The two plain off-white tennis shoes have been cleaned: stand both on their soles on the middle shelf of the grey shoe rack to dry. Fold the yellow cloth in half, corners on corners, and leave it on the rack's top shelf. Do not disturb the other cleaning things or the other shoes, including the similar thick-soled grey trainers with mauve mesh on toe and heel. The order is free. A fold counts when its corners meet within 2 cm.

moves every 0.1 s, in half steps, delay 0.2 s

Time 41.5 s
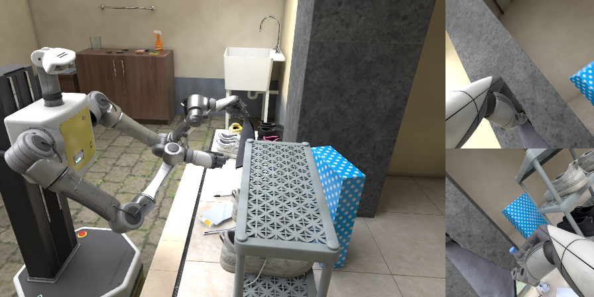C527 R503669565572526565567500426011t515531634i517570636m507547581r490544572e414690481 L527630589576564505436577495000t517459635i518445635m507452568r489454560e424682617

Lt505464483
Lt505464483
Lt505464483
Lt505464483
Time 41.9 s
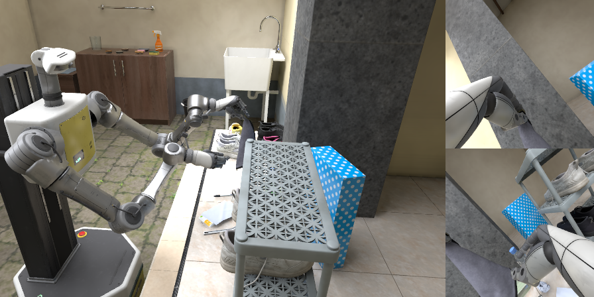C527 R503669565572526565567500426011t515531634i517570636m507547581r490544572e414690481 L527630589576564505436577495000t517459635i518445635m507452568r489454560e424682617

Lt505464483
Lt505464483
Lt505464483
Lt505464483
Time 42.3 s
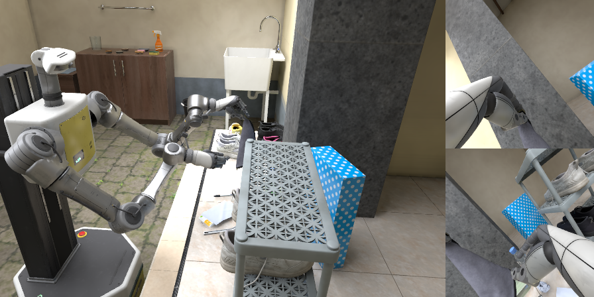C527 R503669565572526565567500426011t515531634i517570636m507547581r490544572e414690481 L527630589576564505436577495000t517459635i518445635m507452568r489454560e424682617

Lt505464483
Lt505464483
Lt505464483
Lt505464483
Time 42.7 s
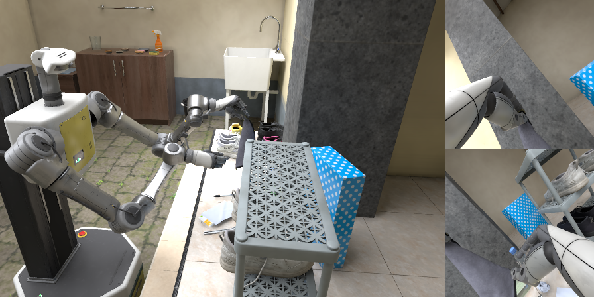C527 R503669565572526565567500426011t515531634i517570636m507547581r490544572e414690481 L527630589576564505436577495000t517459635i518445635m507452568r489454560e424682617

Lt505464483
Lt505464483
Lt505464483
Lt505464483
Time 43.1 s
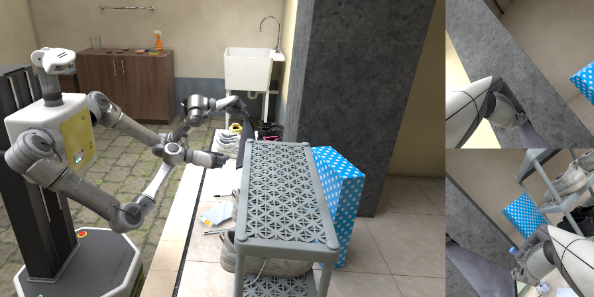C527 R503669565572526565567500426011t515531634i517570636m507547581r490544572e414690481 L527630589576564505436577495000t517459635i518445635m507452568r489454560e424682617

Lt505464483
Lt505464483
Lt505464483
R498498495501498498500 L496498499500504500500t505464483
R496498492501496498500 L494498500500508500500t505464483
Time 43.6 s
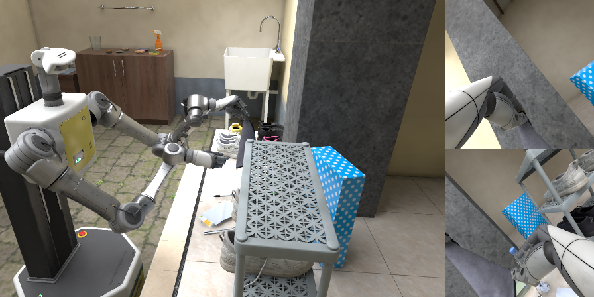C527 R503669565572526565567500426011t515531634i517570636m507547581r490544572e414690481 L527630589576564505436577495000t517459635i518445635m507452568r489454560e424682617

R494498487500492500500 L487498500500518500500t505464483
R492498480500488500500 L484498498500528500500t505464483
R490500475500486500500 L482498498500534500500t505464483
R490500473500484500500 L481498500500536500500t505464483e473484571
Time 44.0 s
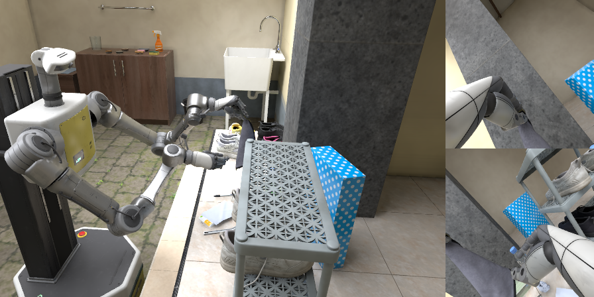C527 R502669563568526569571500430011t515531634i517570636m507547581r490544572e413691476 L526630589576565496436576504000t517459635i518445635m507452568r489454560e422682623

R490500473500484500500 L479498499500536500500t505464483e471478577
R490500475500484500500 L479498499498536499500t505464483
R490500475500484500500e499496449 L481498500498538499500t505464483
R490500473500484500500e500494447 L481498500500538500500t505464483
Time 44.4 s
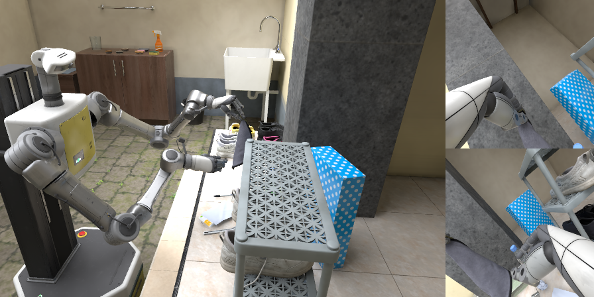C527 R500670558559526576579500439011t515531634i517570636m507547581r490544572e412693466 L522630588573564476439576520000t517459635i518445635m507452568r489454560e416677638

R490500473500484500500e499494449 L481498500500538500500t505464483
R490500473500484500500e497494450 L482498498500538500500t505464483
R490498475501484498500e497492450 L482498498498538499500t505464483
R490498475501484498500e498490451 L481498500498538499500t505464483
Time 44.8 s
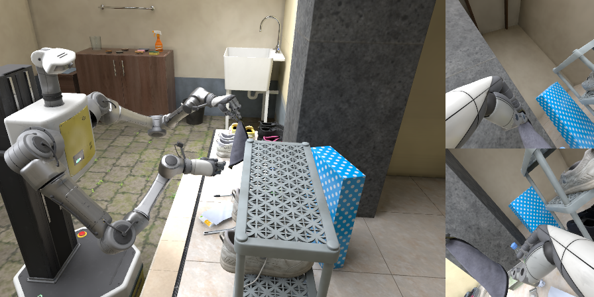C527 R498670553550526583586500448011t515531634i517570636m507547581r490544572e412691455 L518630587563565457447576537000t517459635i518445635m507452568r489454560e410666654

R492500476500484500500e500486453 L483498500499536502500t505464483
R497500478500484500500e501484456 L485498501499536502500t505464483
R502500484500484500500e505482462 L484496498500538500500t505464483
R502500488500484500500e510480467 L482496496500538500500t505464483
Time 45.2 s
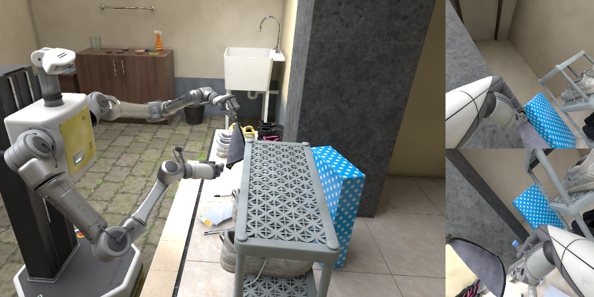C527 R496670549540526588591500459011t515531634i517570636m507547581r490544572e411689444 L514631587550564442458577549000t517459635i518445635m507452568r489454560e407652664

R503500492500484500500e510478472 L482496496500538500500t505464483
R505498493500484500500e511476474 L482496496500538500500t505464483
R505498493500484500500e513474475 L483498494500538500500t505464483
R506500494500484500500e512474477 L483498494502538501500t505464483
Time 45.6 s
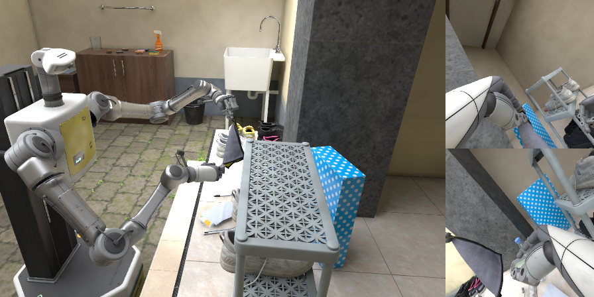C527 R497671547529526592595500470011t515531634i517570636m507547581r490544572e413684438 L510631586533564430473577558000t517459635i518445635m507452568r489454560e413654658

R506500494500484500500e514472478 L485498495502538501500t505464483
R506498494500484500500e516470480 L485498495500538500500t505464483
R508498494500484500500e517468481 L485500495499538502500t505464483
R508500494500484500500e517466483 L483500494501538503500t505464483
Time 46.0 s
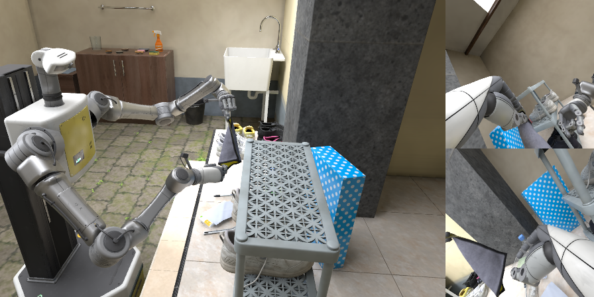C527 R498671546518526595598500482011t515531634i517570636m507547581r490544572e416679433 L506631585512564424490577563000t517459635i518445635m507452568r489454560e422652651

R506500496500486500500e519466483 L483498494502538501500t505464483i507533482
R506498494500486500500 L484498492503536499500t505464483
R506498494500486500500 L487498493502532501500t505464483
R506496496500488500500 L487498493502528501500t505464483
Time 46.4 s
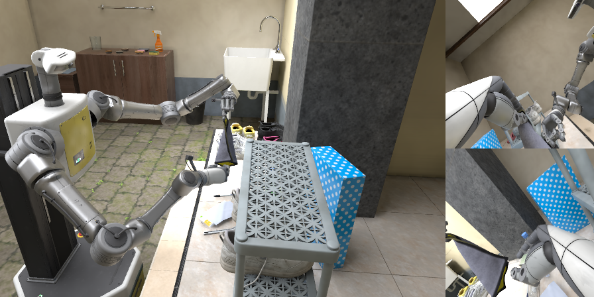C527 R499672546507526596600500493011t515531634i517570636m507547581r490544572e419672429 L502631584491564424508577563000t517459635i518445635m507452568r489454560e431647643

R503498497500490500500 L489498494502522501500t505464482
R503496497500492500500 L491498495500518500500t505464482
L492498497500512500500t505464483
R501498498500498500500 L495498496502508501500t505464483
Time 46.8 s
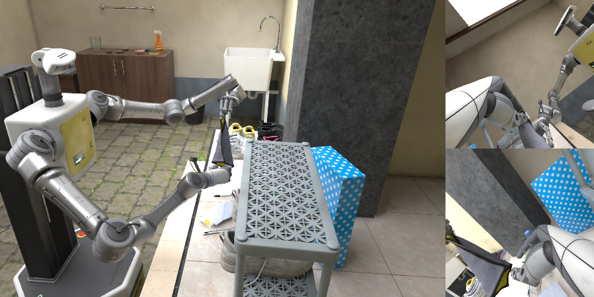C527 R501671545499526597600500501011t515531634i517570636m507547581r490544572e422666427 L500631584478564426519577561000t517459635i518446635m507452568r489454560e437643637

R498498499 Lt505464482
Lt505464482
Lt505464482
Lt505464482
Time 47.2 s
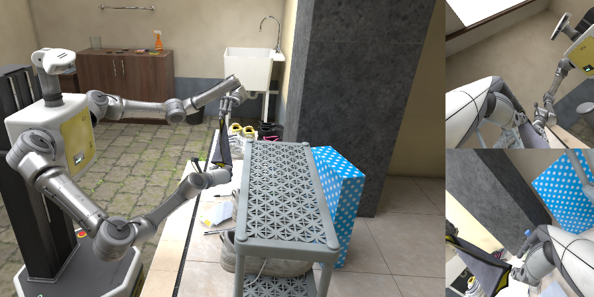C527 R501672545498526597600500502011t515531634i517570636m507547581r490544572e422665427 L499631583475564427520577561000t517459635i518446635m507452568r489454560e438642635

Lt505464483
Lt505464483
Lt505464482
Lt505464482
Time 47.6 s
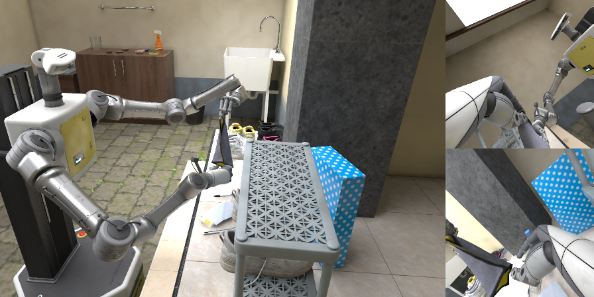C527 R501672545498526597600500502011t515531634i517570636m507547581r490544572e422665427 L499631583475564427520577561000t517459635i518445635m507452568r489454560e438642635

Lt505464482
Lt505464482
Lt505464482
Lt505464482
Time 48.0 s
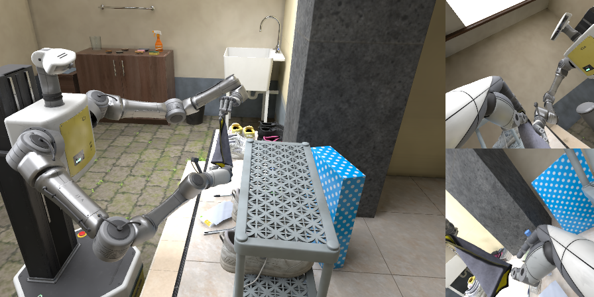C527 R501672545498526597600500502011t515531634i517570636m507547581r490544572e422665427 L499631583475564427520577561000t517459635i518446635m507452568r489454560e438642635

Lt505464482
Lt505464482
Lt505464482
Lt505464482
Lt505464482
Lt505464482
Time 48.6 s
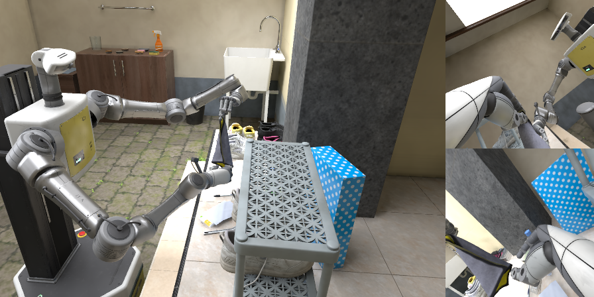C527 R501672545498526597600500502011t515531634i517570636m507547581r490544572e422665427 L499631583475564427520577561000t517459635i518446635m507452568r489454560e438642635

Lt505464482
R500498500500498500500t500498500i500502500 Lt505464482
R507500511500492500500t499496500i499504500 Lt505464482
R514504526500484500500 Lt505464482
R522504540500476500500 Lt505464482
R526504545500472500500i500501500 Lt505464482
R524504547501470498500 Lt505464482
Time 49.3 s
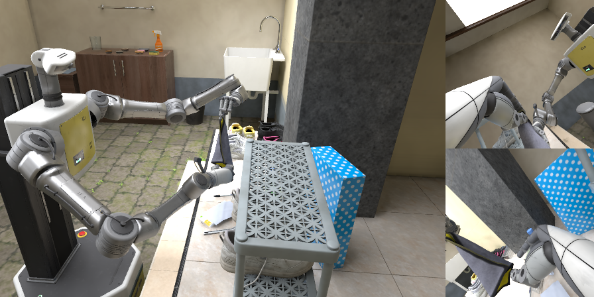C527 R503672549490526596599500510017t515527634i516574636m507547581r490544572e429658431 L499631583475564428520577561000t517459635i518446635m507452568r489454560e438642635

R516506544499474497500 Lt505464482
R503504539498484499500 Lt505464482
R489504532 Lt505464482
R478506526 Lt505464482
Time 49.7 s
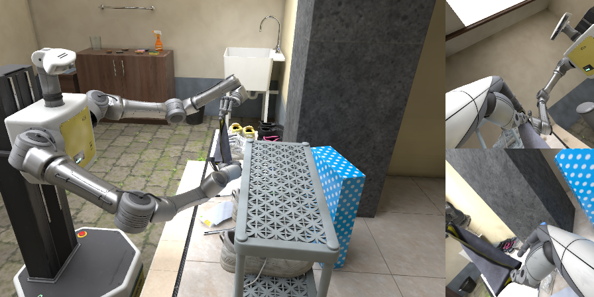C527 R507674560471526592595500530017t515527634i516574636m507547581r490544572e438647443 L500631583475564428520577561000t517459635i518446635m507452568r489454560e438642636

R477508524 Lt505464482
R481506519 Lt505464482
R486502514 Lt505464482
Lt505464482
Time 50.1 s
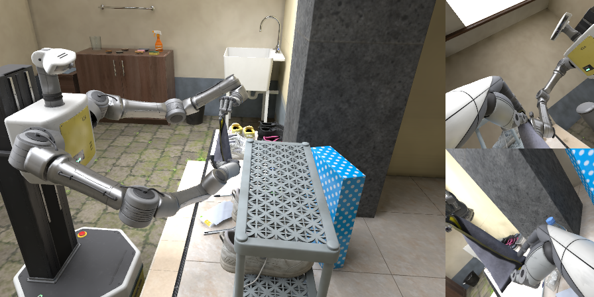C527 R503676565470526592595500531017t515527634i516574636m507547581r490544572e437650445 L499631583475564428520577561000t517459635i518446635m507452568r489454560e438642636

Lt505464482
R497498497 Lt505464482
Lt505464482
Lt505464482
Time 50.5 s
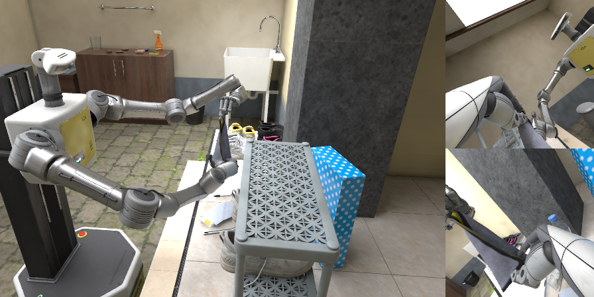C527 R502676567470526592595500531017t515527634i516574636m507547581r490544572e437651446 L499631583475564427520577561000t517459635i518446635m507452568r489454560e438642636

Lt505464482
Lt505464482
Lt505464482
Lt505464482
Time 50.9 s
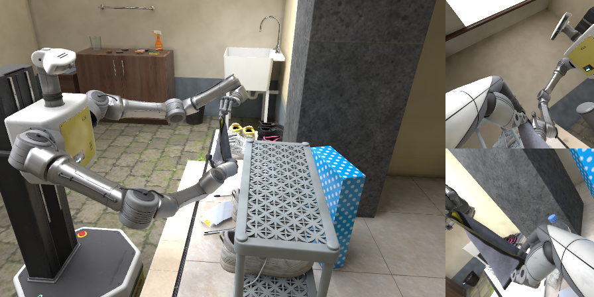C527 R502676567470526592595500531017t515527634i516574636m507547581r490544572e437651446 L499631583475564427520577561000t517459635i518446635m507452568r489454560e438642636

Lt505464482
Lt505464482
Lt505464482
Lt505464482
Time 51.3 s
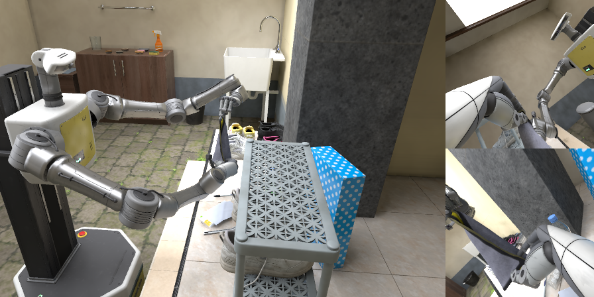C527 R502676567470526592595500531017t515527634i516574636m507547581r490544572e437651446 L499631583475564427520577561000t517459635i518446635m507452568r489454560e438642636

Lt505464482
Lt505464482
Lt505464482
Lt505464482
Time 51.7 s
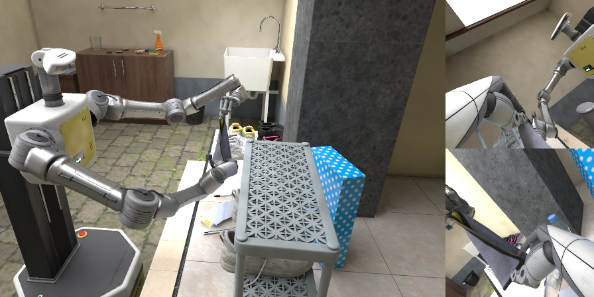C527 R502676567470526592595500531017t515527634i516574636m507547581r490544572e437651446 L499631583475564427520577561000t517459635i518446635m507452568r489454560e438642636

Lt505464482
Lt505464482
Rt501503500i500497500 Lt505464482
Rt501505500i500494500 Lt505464482
Lt505464482
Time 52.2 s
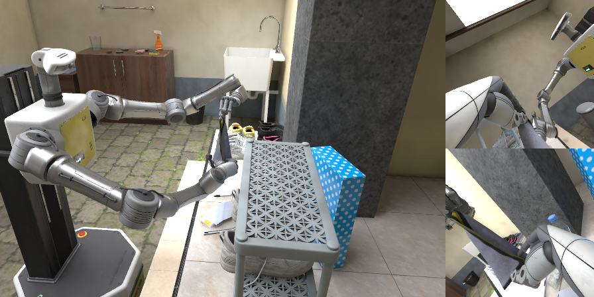C527 R502676567470526592595500531016t515528634i516573636m507547581r490544572e437651446 L499631583475564427520577561000t517459635i518446635m507452568r489454560e438642636

Rt500504500i500494500 Lt505464482
Rt501503500i501494500 Lt505464482
Rt501504500i501494500 Lt505464482
Rt501504500i501494500 Lt505464482
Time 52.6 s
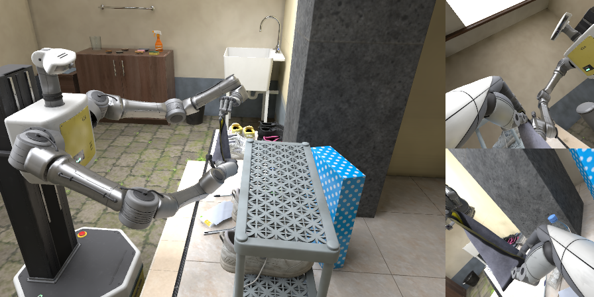C527 R502676567470526592595500531007t516533634i517566636m507547580r490544572e437651446 L499631583475564427520577561000t517459635i518446635m507452568r489454560e438642636

Rt500504500i500494500 Lt505464482
Rt500504500i500494499 Lt505464482
Rt501504500i501494499 Lt505464482
Rt501504500i501495499 Lt505464482
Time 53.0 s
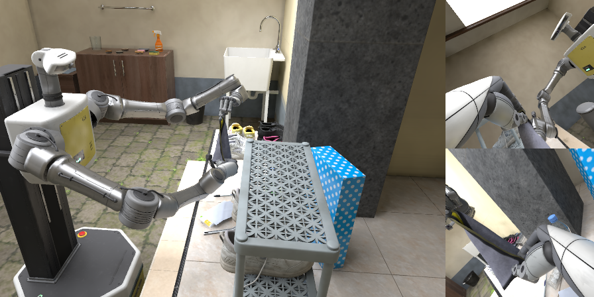C527 R502676567470526592595500531000t516538634i518558636m507547580r490544572e437651446 L499631583475564427520577561000t517459635i518446635m507452568r489454560e438642636

Rt501504500 Lt505464482
Rt501505500i501495499 Lt505464482
Rt501506500 Lt505464482
Rt501507499 Lt505464482
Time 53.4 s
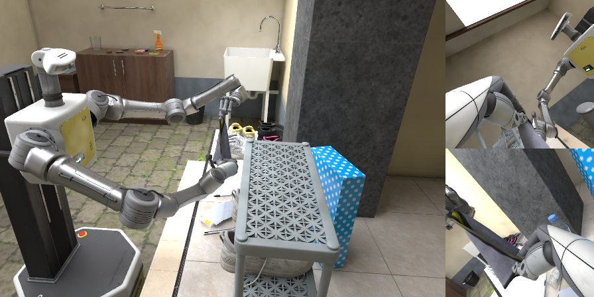C527 R502676567470526592595500531000t517540635i518557636m507547580r490544572e437651446 L499631583475564427520577561000t517459635i518446635m507452568r489454560e438642636

Rt501507498i500494498 Lt505464482
Rt502520492i503480492m500500497r500500497 Lt505464482
Rt504532486i506468485 Lt505464482
Rt505537482i508464480m500500496r500500497 Lt505464482
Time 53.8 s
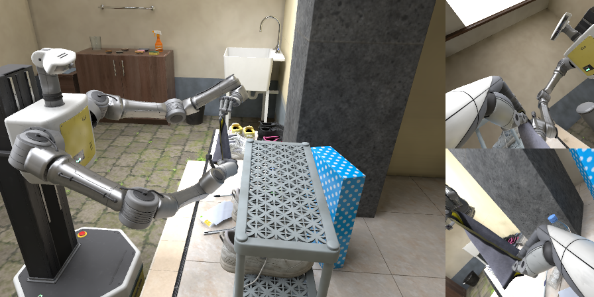C527 R502676567470526592595500531000t517541635i518557636m507547580r490544571e437651446 L499631583475564427520577561000t517459635i518446635m507452568r489454560e438642636

Rt505537482m500500497r500500497 Lt505464482
Rt505538482i507465480m500500497r500500497 Lt505464482
Rt505538482m500500497r500500497 Lt505464482
Rt505537482m500500497r500500497 Lt505464482
